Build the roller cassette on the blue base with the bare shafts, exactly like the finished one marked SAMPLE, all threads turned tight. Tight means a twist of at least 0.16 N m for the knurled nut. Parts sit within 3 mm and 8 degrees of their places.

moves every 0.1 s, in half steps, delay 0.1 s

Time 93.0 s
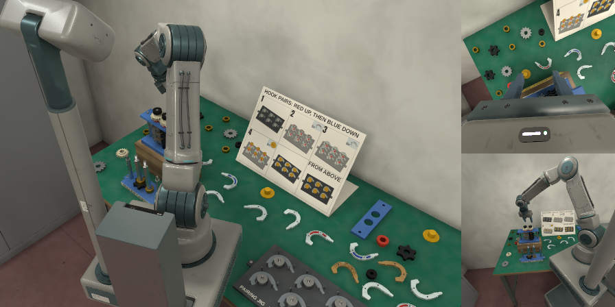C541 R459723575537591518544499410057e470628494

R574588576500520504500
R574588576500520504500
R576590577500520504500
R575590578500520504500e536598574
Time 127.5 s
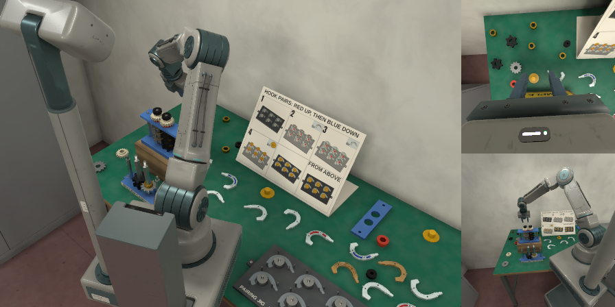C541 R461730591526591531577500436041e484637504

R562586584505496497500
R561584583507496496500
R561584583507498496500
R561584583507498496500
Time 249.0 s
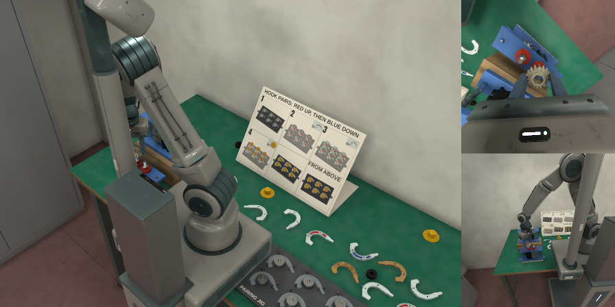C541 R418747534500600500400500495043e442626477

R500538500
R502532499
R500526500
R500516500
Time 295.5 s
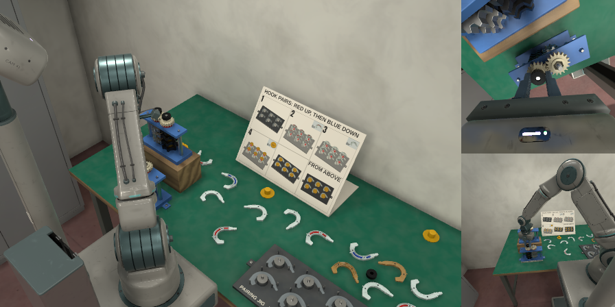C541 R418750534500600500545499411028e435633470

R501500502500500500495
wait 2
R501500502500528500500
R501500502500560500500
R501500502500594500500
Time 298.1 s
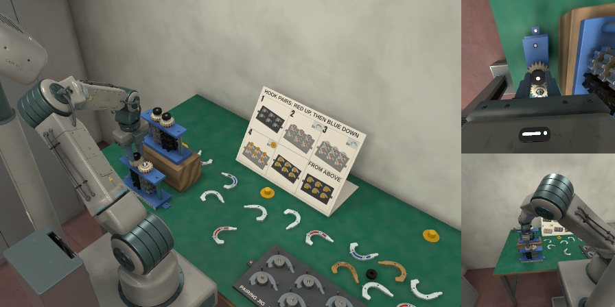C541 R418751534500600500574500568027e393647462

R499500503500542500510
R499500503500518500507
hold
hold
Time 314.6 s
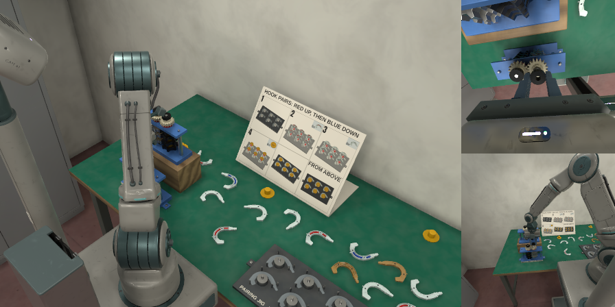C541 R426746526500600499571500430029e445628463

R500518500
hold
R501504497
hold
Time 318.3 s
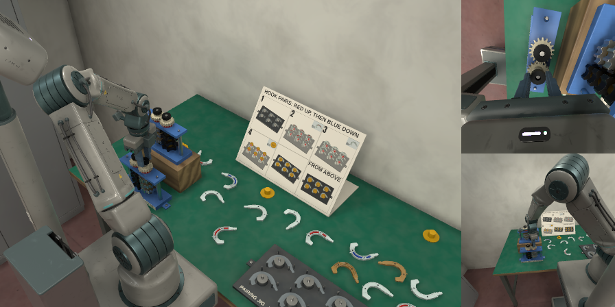C541 R426749526500600500556500583029e404637459

R503504496500572500500
R503504496497544499510
R503504496497520499505
R500500500500502500500
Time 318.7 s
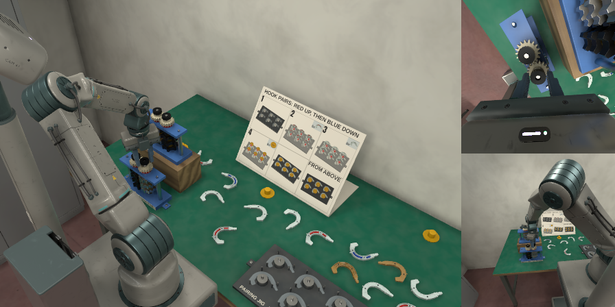C541 R426749526500600500590500543039e398640459

R500500500500474500500e504498498
R501500502500444500500
R501500502500410500500
R499498503500388500500
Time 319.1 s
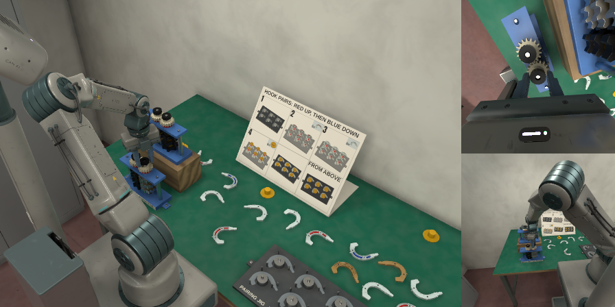C541 R427750526500600499583500556034e399640459

R500498500500374500500
R500500500500372500500
R500500500501372502500e543480504
R500500500501372502500
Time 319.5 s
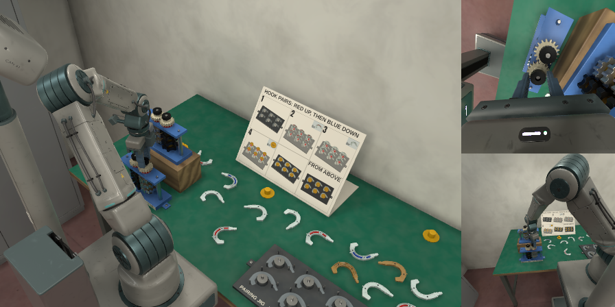C541 R426750526501600499516501599034e409635460

R499500498500372500500
R500498500500372500500
R502498499500372500500
R500498500500372500500
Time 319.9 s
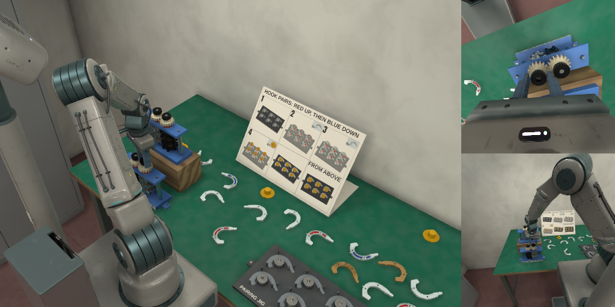C541 R426750526500600499433501575034e417632461

R500500500500372500500
R500500500500372500500e535494506
R502500499500372500500
R499500498500372500500
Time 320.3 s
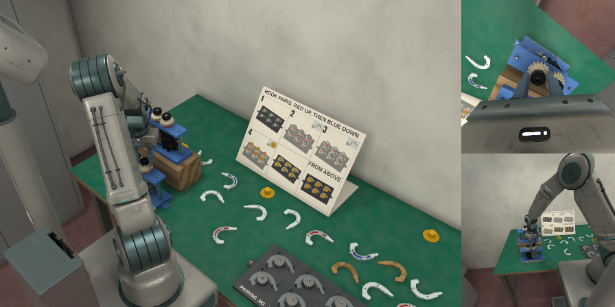C541 R426749526500600500400500496034e426630462

R500500500500372500500
R500500500500372500500
R502500499498374501500e532498508
R500500500498374501500
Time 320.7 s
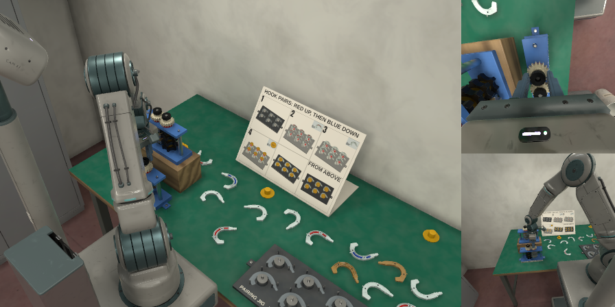C541 R426750526500600500449500414034e435629464

R500500500500372500500
R500500500500374500500
R502498499500384500500
R500500500500400500500
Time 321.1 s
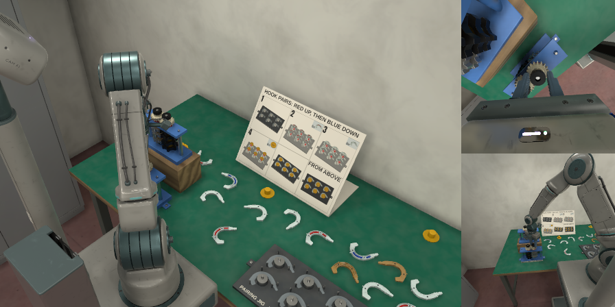C541 R426750526501600499523499403034e440629465

R500500500501430502500
R499500498501458502490
R502500499500482500500
R500500500
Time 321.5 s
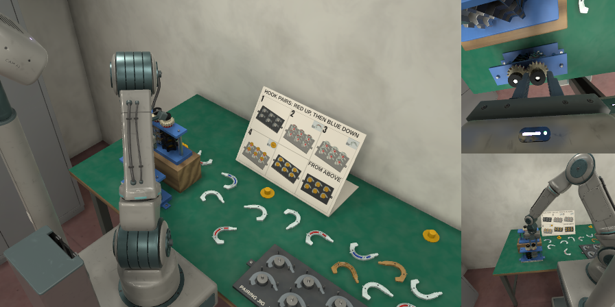C541 R426750526500600500569500428032e445629466

R501500497500500500500
hold
R501500497500500500495
hold
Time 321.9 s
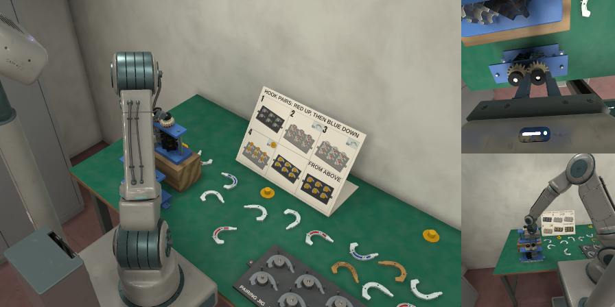C541 R426750526500600500571500430028e445629466

hold
R501500497500528500500
R501500497500560500500e477498495
R501500497500594500500
R501500497498614501500
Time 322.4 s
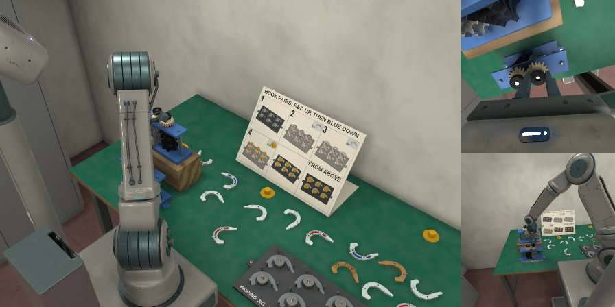C541 R426750526500600500552500414027e444629465

R501500497498626501500
R501500497499630498500
R501500497499632498500e456502494
R501500497498632501500
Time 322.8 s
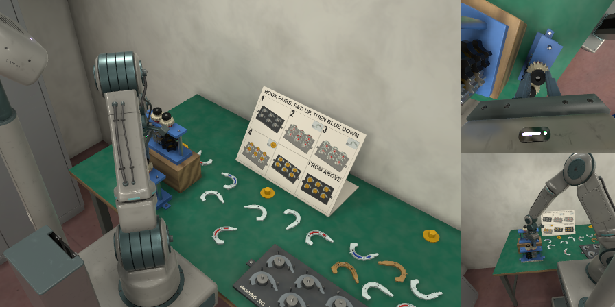C541 R426750526500600500470500405027e437629464

R501500497500630500500
R501500497498630501500
R501500497498630501500e458506494
R501500497500630500500
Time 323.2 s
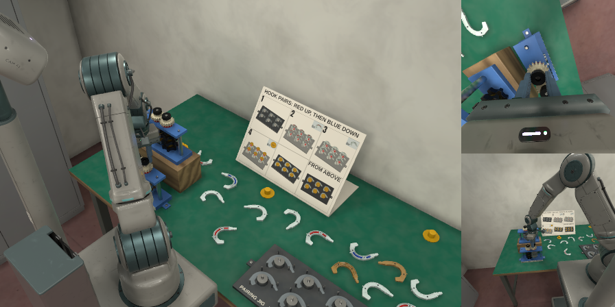C541 R426750526500600500404500474027e428629463

R501500497500630500500
R501500497498630501500
R501500497498630501500
R501500497500632500500e454514495
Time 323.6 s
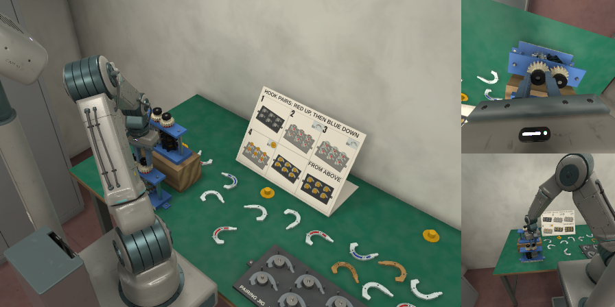C541 R426750526500600500412500548027e422631462

R501500497500632500500
R501500497500630500500
R502500499500630500500
R502500499500630500500e447524495
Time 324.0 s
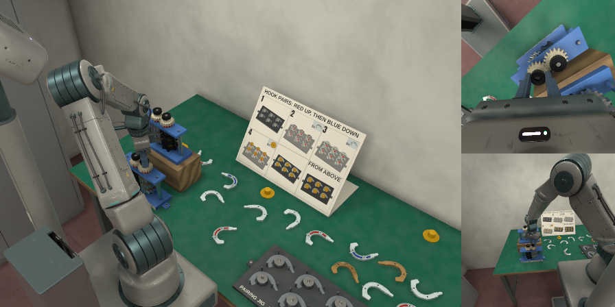C541 R426750526500600500482500598027e413633461

R502500499500630500500
R502500499500628500500
R502500499500618500500
R502500499500600500500
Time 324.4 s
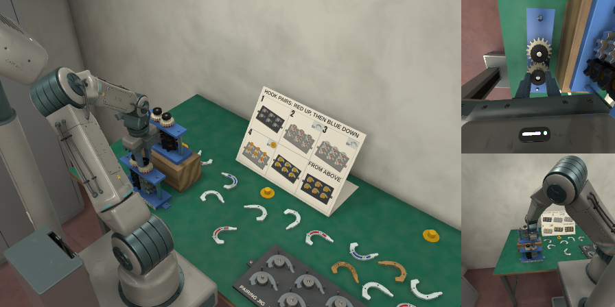C541 R426750526500600500565500576027e403638459

R502500499500570500500
R502500499500542500510e478516501
R502500499498520501507
R500500500500502500500
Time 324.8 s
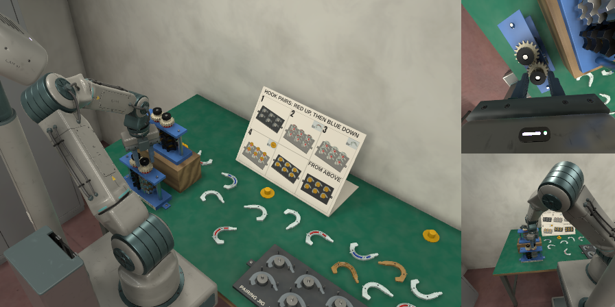C541 R427750526500600500591500540035e397642459

R500500500500474500500
R501500497500444500500
R502500499500410500500
R500500500500386500500
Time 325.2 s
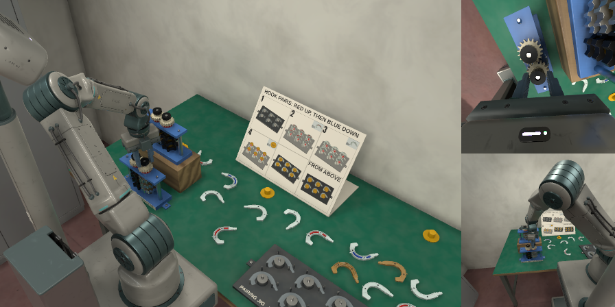C541 R427750526500600500579500561034e399640459

R500500500500374500500
R500498500500372500500e546478505
R500498500500372500500
R500498500500372500500
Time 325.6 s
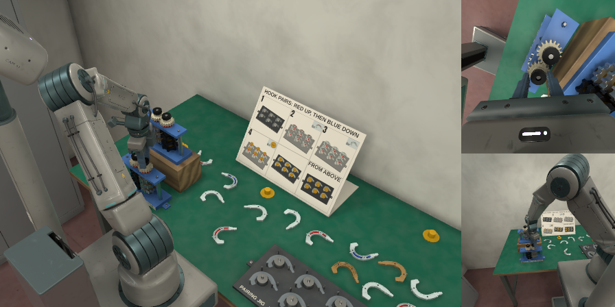C541 R427750526501600499505501600034e408635460

R500500500500372500500
R500500500500372500500
R499500498498372501500e540490506
R500498500498372501500
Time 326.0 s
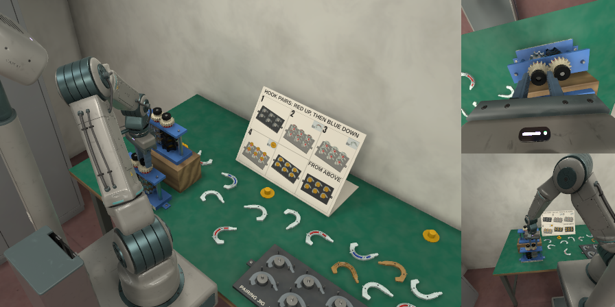C541 R426750526501600500426501567034e418632461

R500500500500372500500
R500500500501372502500
R501500497500372500500
R502498499500372500500e533494507
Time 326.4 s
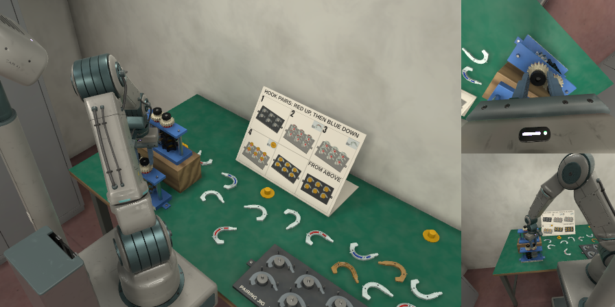C541 R426750526500600500401500485034e426630462

R500498500500372500500
R500500500500372500500
R500500500500372500500
R500500500500372500500
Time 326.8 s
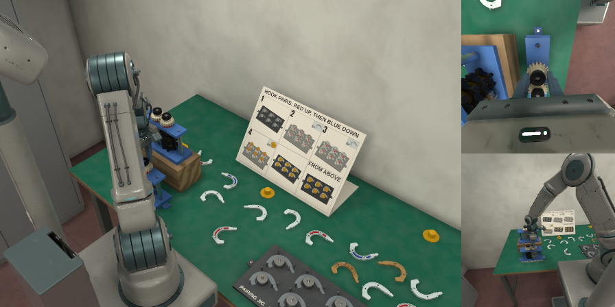C541 R426750526501600500449500414034e433629464

R500500500500372500500e532502505
R500500500500374500500
R500500500498386501500
R500498500500402500500
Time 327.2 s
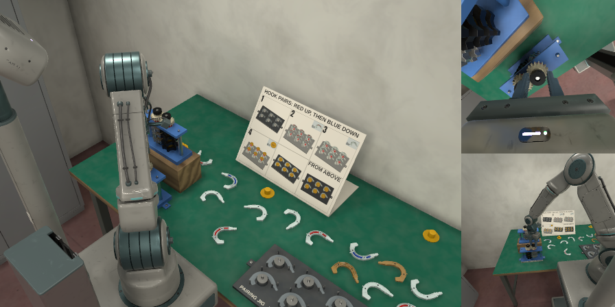C541 R426750526501600500534500406034e440629465

R502500499500430500500
R499500498500458500489
R500500500500482500500
R502500499500494500500
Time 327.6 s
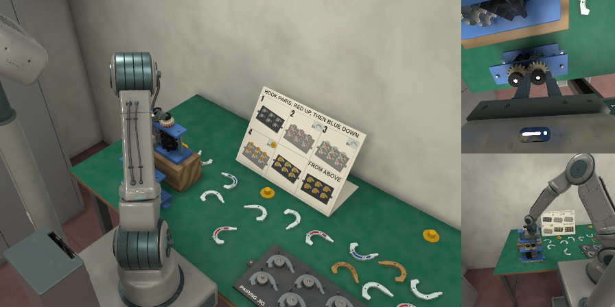C541 R426750526501600500570499429029e445630466

hold
R502500499500500500493
R502500499500500500504
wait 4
R502500499500528500500
R502500499500558500500
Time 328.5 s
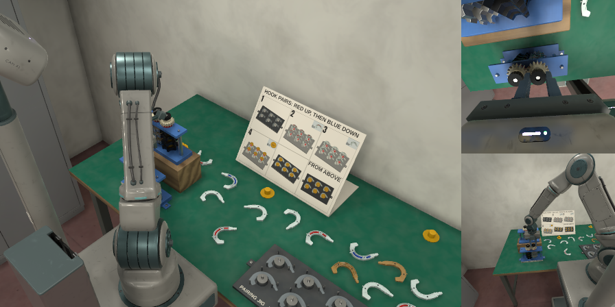C541 R426750526501600500571499430029e445630466

R502500499500592500500e469496494
R502500499500614500500
R502500499500628500500
R502500499500630500500
